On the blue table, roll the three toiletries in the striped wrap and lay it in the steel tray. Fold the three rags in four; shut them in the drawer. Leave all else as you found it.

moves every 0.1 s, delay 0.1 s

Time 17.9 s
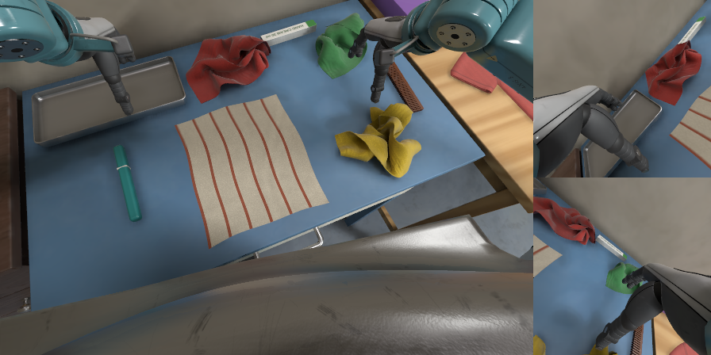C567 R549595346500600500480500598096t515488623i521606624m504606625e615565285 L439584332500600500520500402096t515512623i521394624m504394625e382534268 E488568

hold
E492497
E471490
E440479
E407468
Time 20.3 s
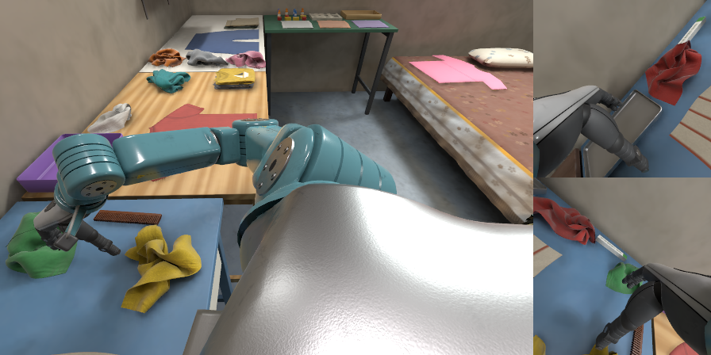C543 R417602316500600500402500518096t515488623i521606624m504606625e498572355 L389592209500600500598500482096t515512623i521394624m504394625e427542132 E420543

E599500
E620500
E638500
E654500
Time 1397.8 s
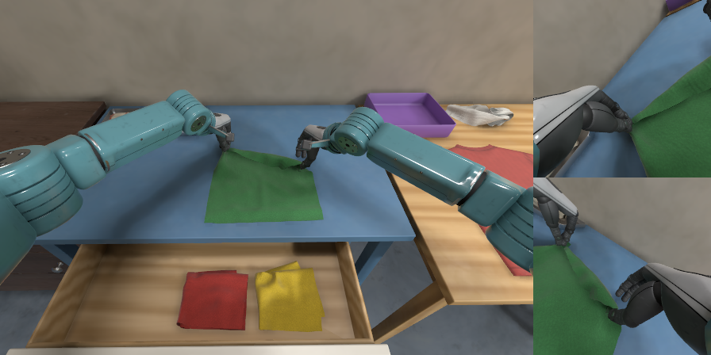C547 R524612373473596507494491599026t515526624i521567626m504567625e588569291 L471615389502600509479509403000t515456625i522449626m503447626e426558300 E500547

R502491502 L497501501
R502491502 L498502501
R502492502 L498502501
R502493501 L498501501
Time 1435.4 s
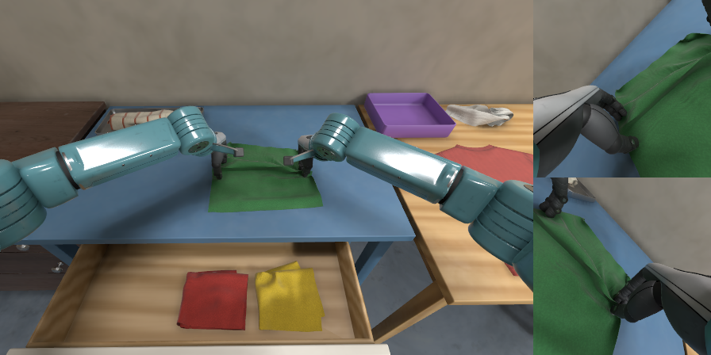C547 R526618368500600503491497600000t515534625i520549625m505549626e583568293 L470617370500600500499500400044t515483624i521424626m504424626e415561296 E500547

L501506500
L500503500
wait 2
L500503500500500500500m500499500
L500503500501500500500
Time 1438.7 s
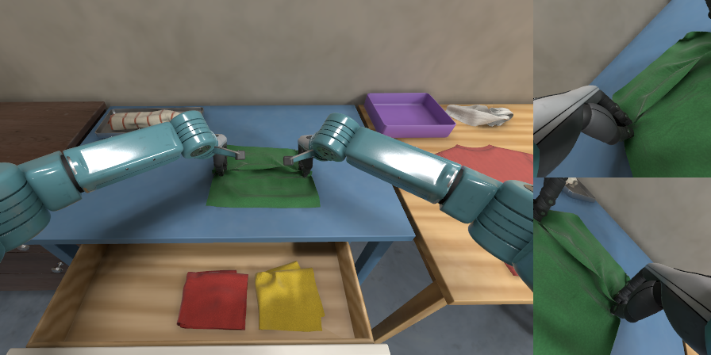C547 R526618369500600503491497600000t515534625i520549625m505549626e583568293 L470618370500600502500502400000t515465625i522451625m504450625e415562296 E500547

hold
L498503501
hold
L498504501
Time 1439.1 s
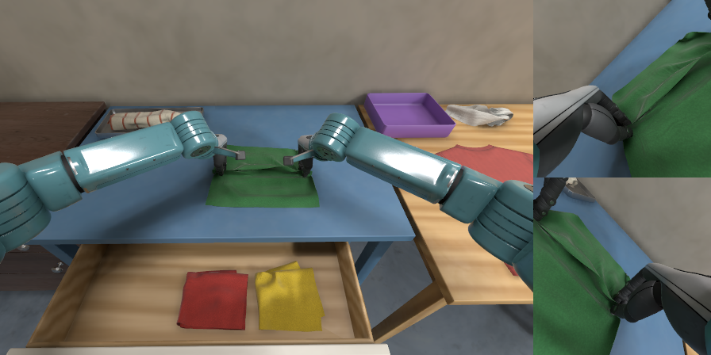C547 R526618369500600503491496600000t515534625i520549625m505549626e583568293 L470618371500600502500502400000t513465625i519450625m503450625e415562296 E500547

hold
hold
R500501501 L499504501
hold
hold
L499503501
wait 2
L499503501
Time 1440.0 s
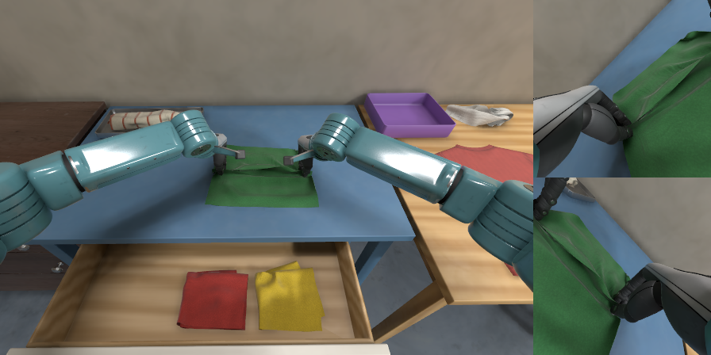C547 R526618369500600503491497600000t515534625i520549625m505549626e583568293 L470618371500600502500502400000t513465625i519450625m503450625e416562297 E500547

hold
hold
hold
L499504500
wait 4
R500497501 L499500500
R500493501500501500500 L499495500
R501487501500502500500 L500489500501500500500
R501483500500503500500 L500483499
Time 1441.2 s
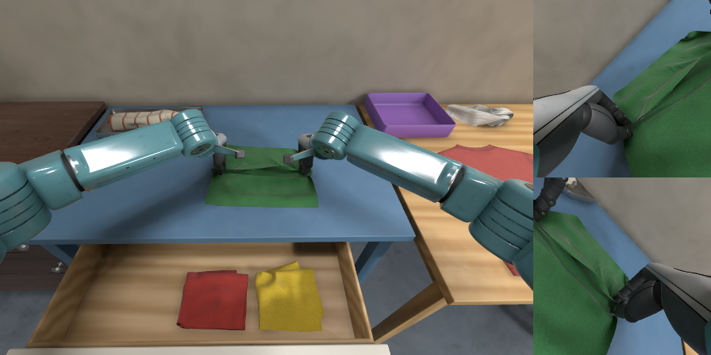C547 R526617369500600503492497600000t515534625i520549625m505549626e583567293 L470618371500600501500501400000t513465625i519450625m503450625e416562296 E500547

R500482500500503500500 L500481498501501500500
R500483500500503500500 L500482498
R500483499 L500482498
R500482499 L500482498
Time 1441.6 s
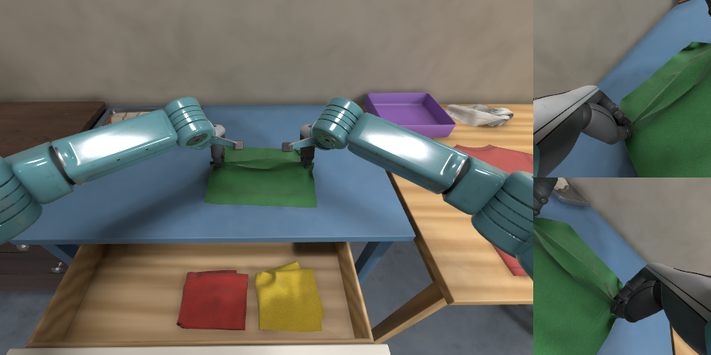C547 R526609369500600504496496600000t515534625i520549625m505549626e583565294 L470610370500600503499503400000t513465625i519450625m503450625e414559297 E500547

R500482499 L500482497
R500482499 L500482497
R500482498 L499482497
R500482498 L500482497
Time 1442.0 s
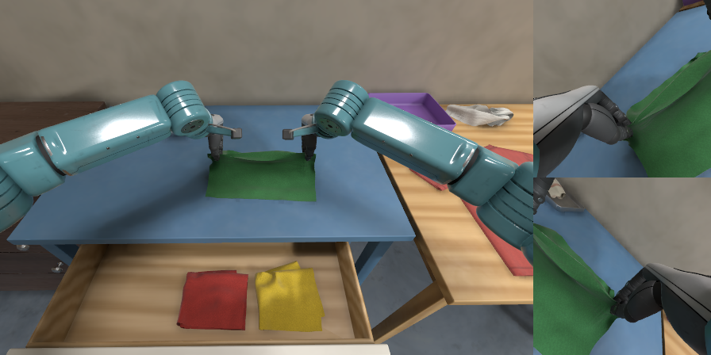C547 R526602368500600504497496600000t515534625i520549625m505549626e584562295 L470602369500600503499503400000t513465625i519450625m503450625e412556297 E500547

R500482499e502489503 L500482497e497489502
R500482499e502488503 L500482497e497488501
R500484496 L500484495
R500485494 L500484494
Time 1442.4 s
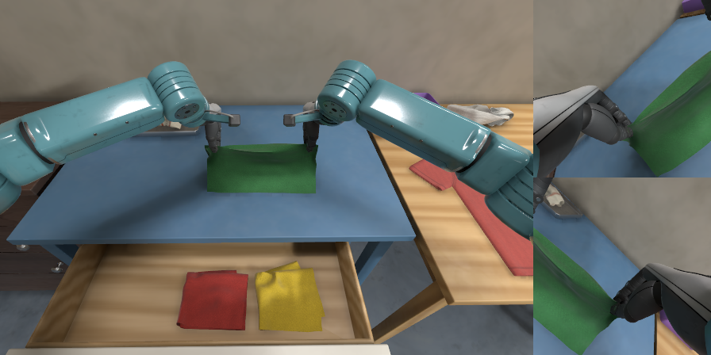C547 R526594367500600504497496600000t515534625i520549625m505549626e585557296 L470595368500600503499503400000t513465625i519450625m503450625e411551297 E500547

R501487491 L500487490
R501488488 L500488488
R500489486 L500489486
R500489485 L499489485
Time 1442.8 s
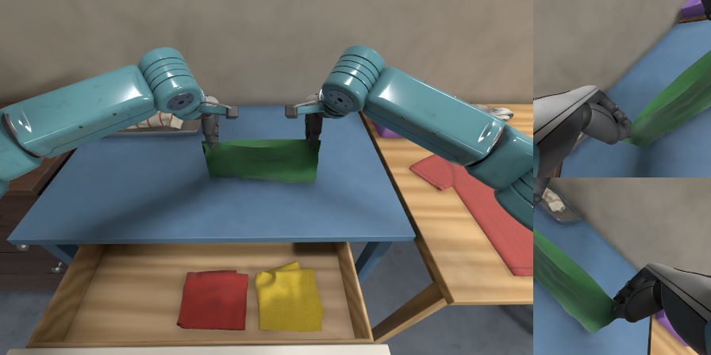C547 R526588364500600504497496600000t515534625i520549625m505549626e587556296 L470589364500600503499503400000t513465625i519450625m503450625e409549297 E500547

R500489485499500500500 L500490485
R500489486 L500489486
R500489486 L500489486
R500490486 L500490486
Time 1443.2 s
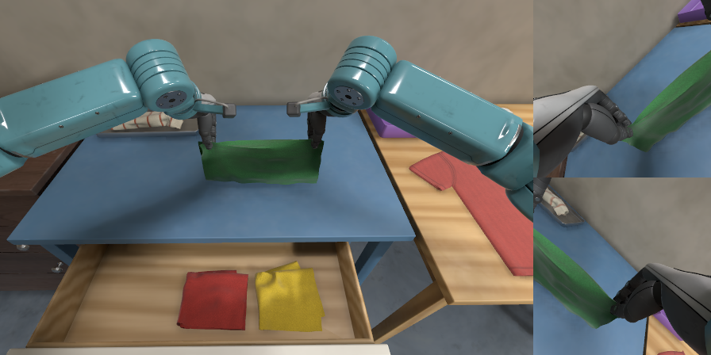C547 R526583358500600503497497600000t515534625i520549625m505549626e589554296 L470584358500600503499503400000t513465625i519450625m503450625e406548296 E500547

R501492488 L500492488
R501494492 L500494492
R500497496 L500496496
hold
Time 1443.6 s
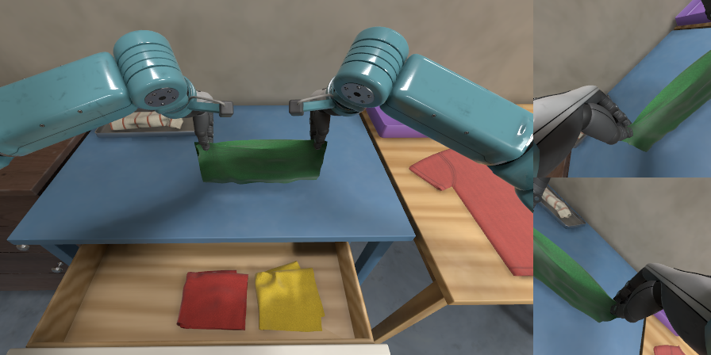C547 R526580353500600503497497600000t515534625i520549625m505549626e591553295 L470581353500600503499503400000t513465625i519450625m503450625e404546295 E500547

hold
hold
hold
hold
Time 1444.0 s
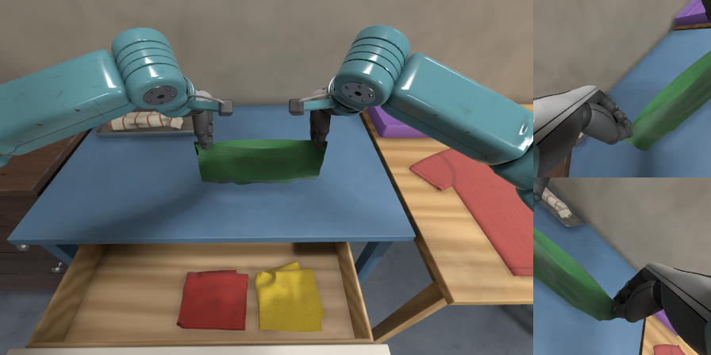C547 R526580352500600503497497600000t515534625i520549625m505549626e591553295 L470580352500600503499503400000t513465625i519450625m503450625e404546295 E500547

hold
hold
hold
hold
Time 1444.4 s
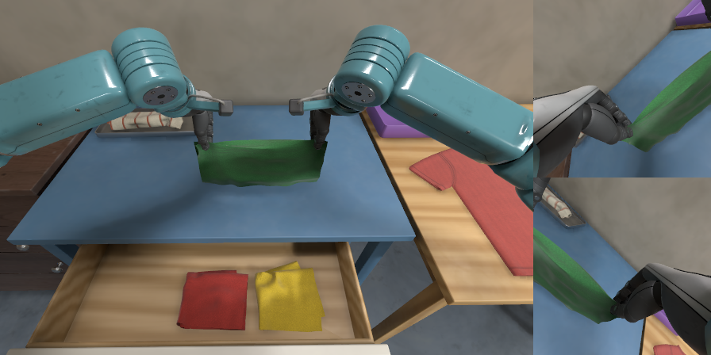C547 R526580352500600503497497600000t515534625i520549625m505549626e591553295 L470580352500600503499503400000t513465625i519450625m503450625e404546295 E500547

hold
hold
hold
hold
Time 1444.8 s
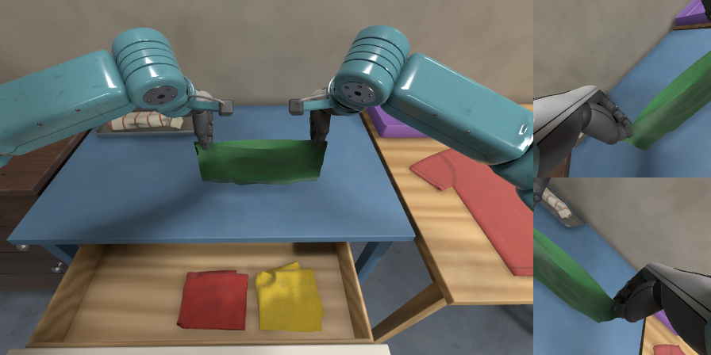C547 R526580352500600503497497600000t515534625i520549625m505549626e591553295 L470580352500600503499503400000t513465625i519450625m503450625e404546295 E500547

hold
hold
hold
hold
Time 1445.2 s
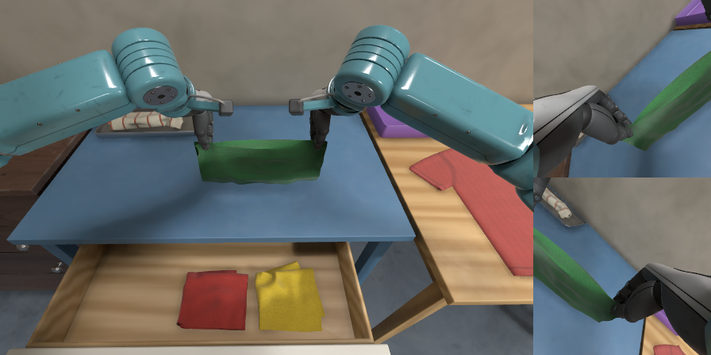C547 R526580352500600503497497600000t515534625i520549625m505549626e591553295 L470580352500600503499503400000t513465625i519450625m503450625e404546295 E500547

hold
hold
R500500495 L500501495
R500500489 L500501489501500500500
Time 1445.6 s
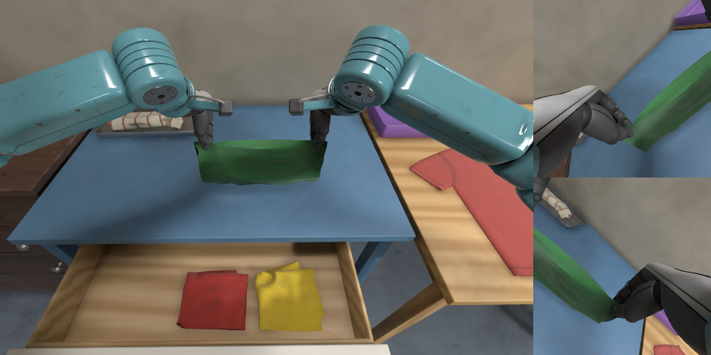C547 R526580352500600503497497600000t515534625i520549625m505549626e591553295 L470580352500600503499503400000t513465625i519450625m503450625e404546295 E500547

R500501482 L500501482e493498496
R500502477 L500501477
R500502475 L500501475
R500502475e507500497 L500502475
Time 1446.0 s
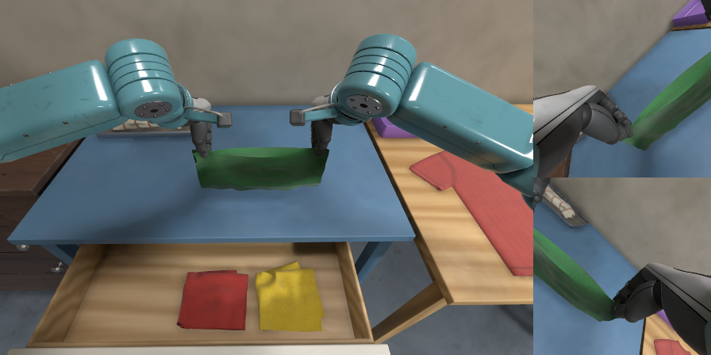C547 R526580345500600503497497600000t515534625i520549625m505549626e593554294 L470581346500600504499504400000t513465625i519450625m503450625e401546293 E500547

R500502475 L500501476
R500501475 L500501475500499501500
R500501475 L500501475
R500502476500501499500 L500502475
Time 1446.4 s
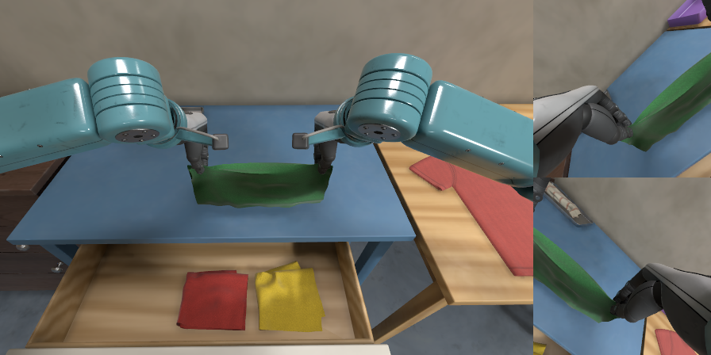C547 R526580334500600503497497600000t515534625i520549625m505549626e596555292 L470581335500600504500504400000t513465625i519450625m503450625e399547292 E500547

R500502476 L500502476e496499497
R500503475500500500500e504496498 L500502476e497498498
R500505476e507491499 L500504476
R500508477e506490500 L501508477
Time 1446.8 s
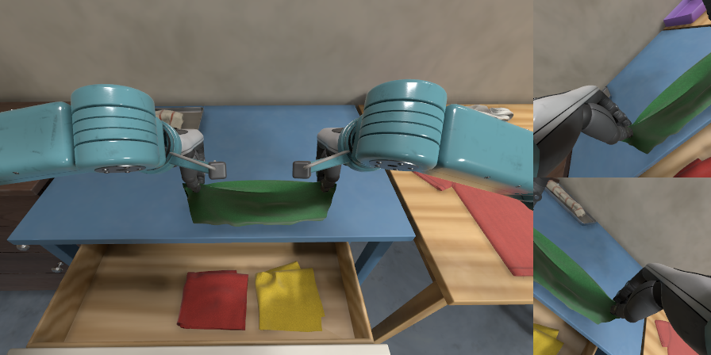C547 R526582324500600504497496600000t515534625i520549625m505549626e597555291 L470582325500600505500505400000t513465625i519450625m503450625e397547291 E500547

R500510478e504492499 L500511478
R500512479e502497499 L500512478
R500513479e501498499 L500513479
R500514480e501498500 L501514481499500500500
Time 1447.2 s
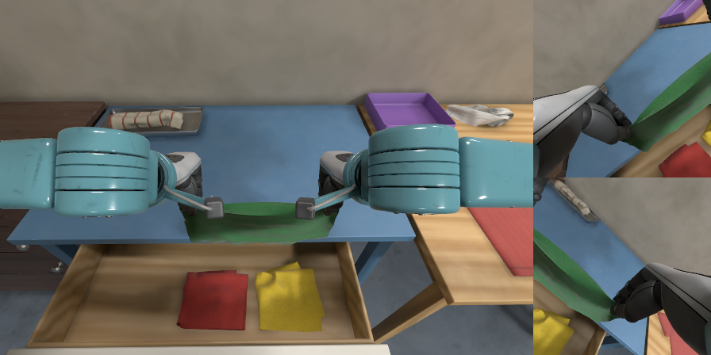C547 R526586315500600504497496600000t515534625i520549625m505549626e599552291 L470586315499600505500505400000t513465625i519450625m503450625e397550290 E500547

R500516484e500503499 L501516485
R500519489e500508498 L501519490
R500522495 L500522495
R500523499 L500523498
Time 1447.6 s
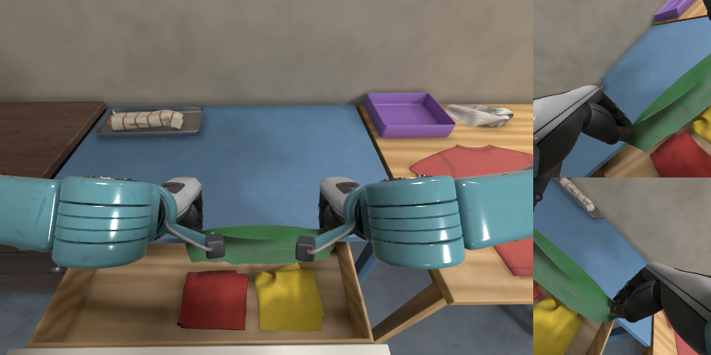C547 R526593308500600504497496600000t515534625i520549625m505549626e599554290 L470593308499600504500504400000t513465625i519450625m503450625e397554289 E500547

R500522503 L499522502
R500519508 L499519507
R500513514 L500512514
R500506520 L500506520
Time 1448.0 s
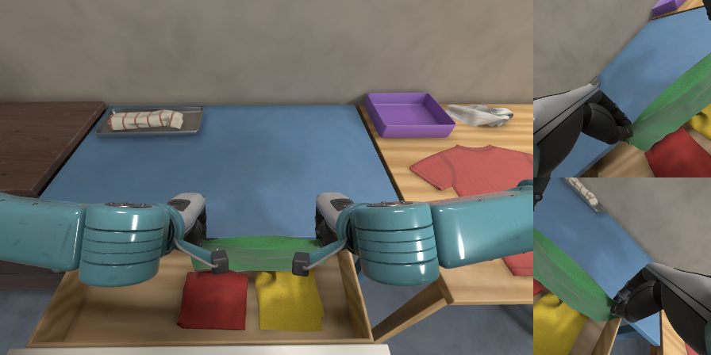C547 R526602309500600504497496600000t515534625i520549625m505549626e600559288 L470602309499600504500504400000t513465625i519450625m503450625e397559287 E500547

R500502524 L500502524
R500501525e501494502 L499501525e499494502
R500501525e500495502 L500501525e500494502
R500501525e499501500 L500502525e501497502
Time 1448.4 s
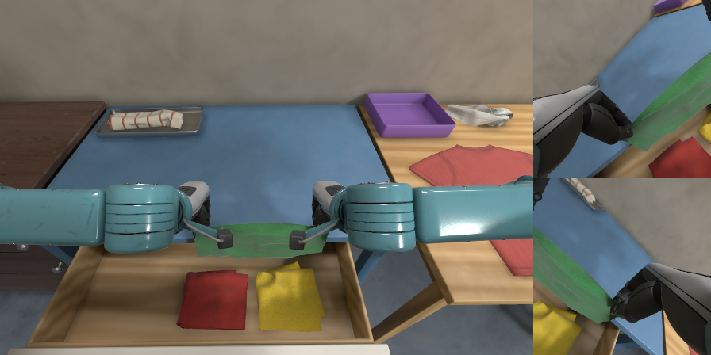C547 R526604318500600503497497600000t515534625i520549625m505549626e600558288 L470604318499600503500503400000t513465625i519450625m503450625e396558287 E500547

R500503524 L500504524e502499502
R500506524 L500506524e503500502
R500507524 L500507524e504501502
R500508523 L500508524e504502502
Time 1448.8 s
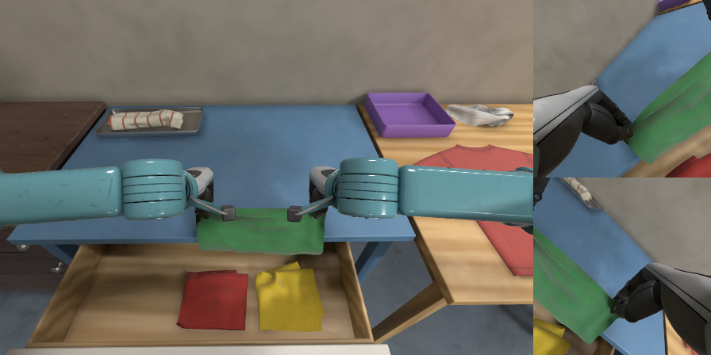C547 R526605329500600503497497600000t515534625i520549625m505549626e599558289 L470605329499600503500503400000t513465625i519450625m503450625e397557288 E500547

R500509523 L500509523e505502503
R500509524 L500509523
R500508523 L500508523
R500508523 L500508523
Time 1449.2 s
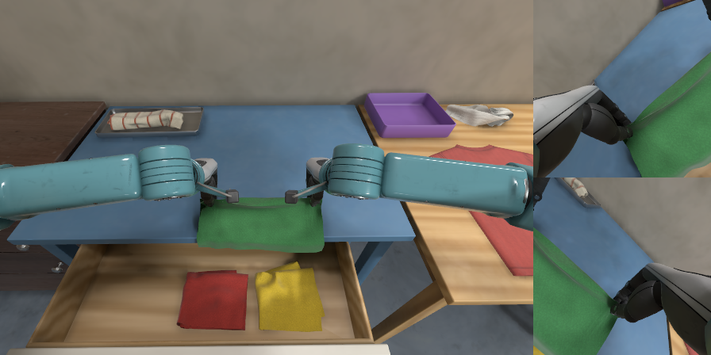C547 R526609339500600503497497600000t515534625i520549625m505549626e597559290 L470609339499600503500503400000t513465625i519450625m503450625e400558290 E500547

R500509523 L499509523
R500509523 L500509523
R500509523 L500509523
R500508522 L500508522
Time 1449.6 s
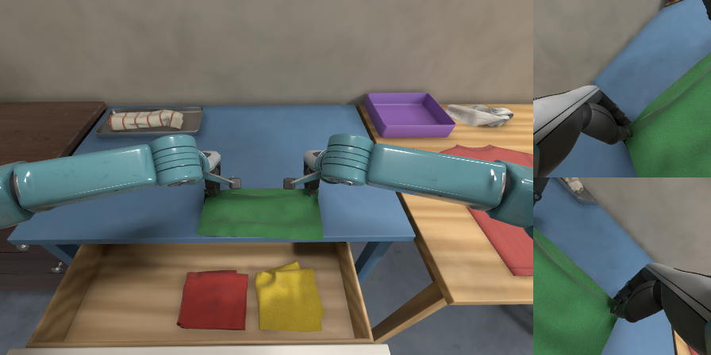C547 R526613349500600503497497600000t515534625i520549625m505549626e594560291 L470613349499600503500503400000t513465625i519450625m503450625e403560291 E500547

R500507518 L500507519
R500505513 L500505513e506499504
R500503507 L500502507
hold
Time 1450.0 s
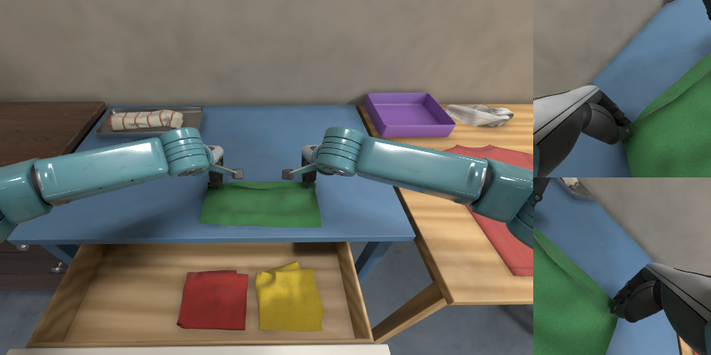C547 R526616356500600503497497600000t515534625i520549625m505549626e590561293 L470616357499600503500503400000t513465625i519450625m503450625e407560293 E500547

hold
hold
Rt501516495 Lm501504498
R500500501t501511496i500495498m500500498 L500501501t503488496i502506498m501499499
R500500502t500501499i501509501m499510500 Lt502499499i502492501m500490500
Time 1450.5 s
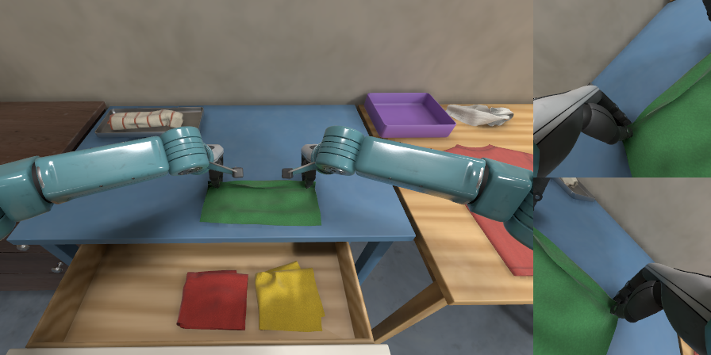C547 R526616357500600504497496600000t515534625i520549625m505549626e590561293 L470616357500600504500504400000t513465625i519450625m504450625e407560293 E500547

R500500502t500494500i501517502m500517501 L500500502t502507500i502484501m500486500
R500500502t500491500i501517500m500515500 Lt501510500i500481501m500486501
R500500502 L500499502i500489499
R500500502t500497500i500504499 L501500502t500504500i500497499m500497500
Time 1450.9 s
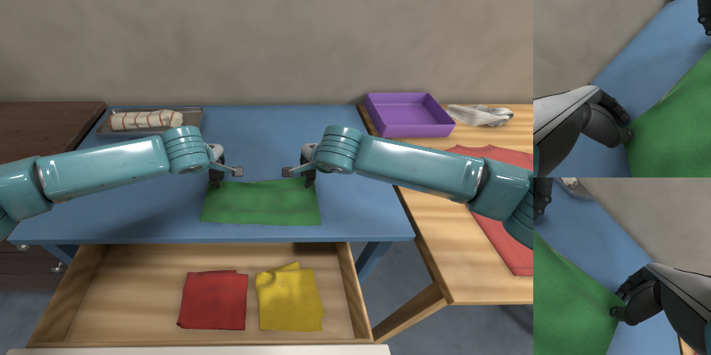C547 R526616358500600504497496600021t515529624i521564626m504565625e590561293 L470616358500600504500504400021t515471624i521434626m504435625e407560293 E500547

R500500502 L501500502t500501500
R500500502m500499500 L500500501
Rm500499500
hold
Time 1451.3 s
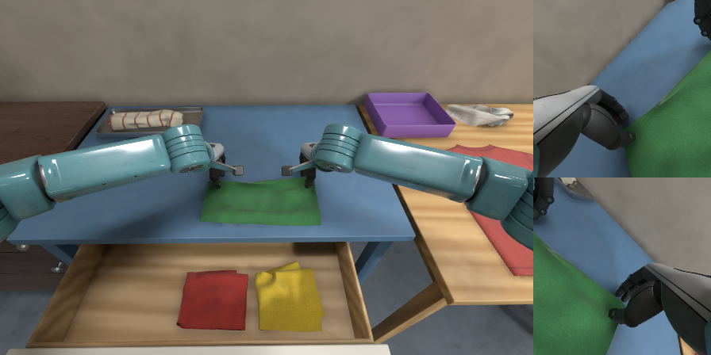C547 R526616359500600504497496600024t515527624i521567625m504566625e589561293 L470616359500600504500504400024t515473624i521434625m504434625e408560294 E500547

L500500501
R501500500
hold
hold
hold
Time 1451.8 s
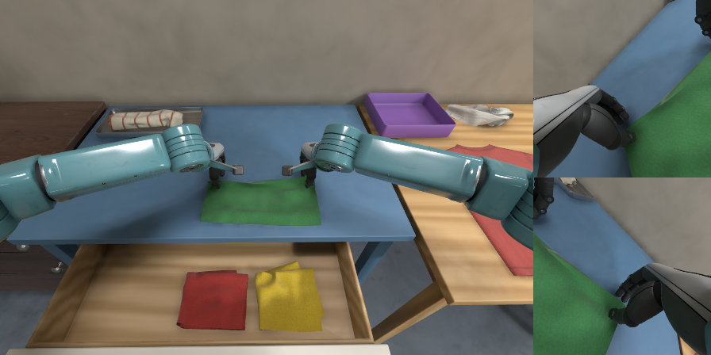C547 R526616359500600504497496600024t515527624i521567625m504566625e589561293 L470616359500600504500504400024t515473624i521434625m504434625e408560294 E500547

R500499503 L500500502500500499500
R500498506 L500498505
R499496509 L500497509
R499494510e495493504 L500494510500501500500
R500491508 L499491508
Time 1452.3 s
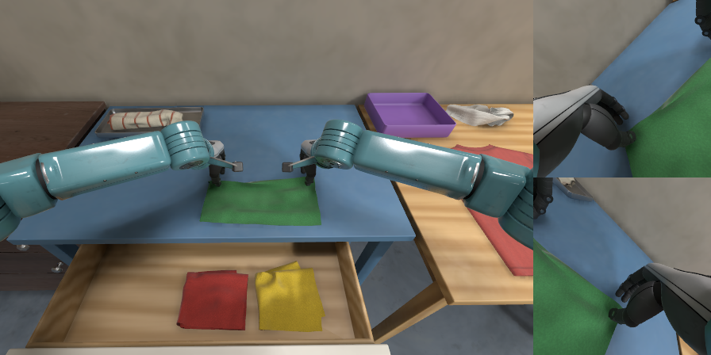C547 R526615361500600504497496600024t515527624i521567625m504566625e588561294 L470615361500600504500504400024t515473624i521434625m504434625e409560294 E500547

R500488505 L499487505
R501487503 L499486504
R501487503 L499486503
R501486502 L499487501
